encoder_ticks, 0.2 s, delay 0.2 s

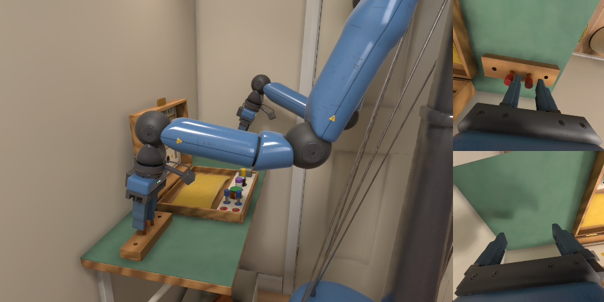R joints 6 0 113 4 -94 -10, 499 -244 112, 34 3 -94, -9 100 0, 94. L joints 18 16 87 3 -92 -13, 551 361 64, 19 2 -98, -9 100 0, 32. Torso joints 706. Base. Camera 174 861 430, 31 -90 -31, -94 -33 1
2115,2052,3338,2091,977,1931,94,2256,2225,3038,2077,1005,1901,32,706,0,0,2048

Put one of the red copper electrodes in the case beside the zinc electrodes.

2115,2052,3338,2091,977,1931,94,2256,2223,3025,2077,1020,1901,32,706,0,0,2048
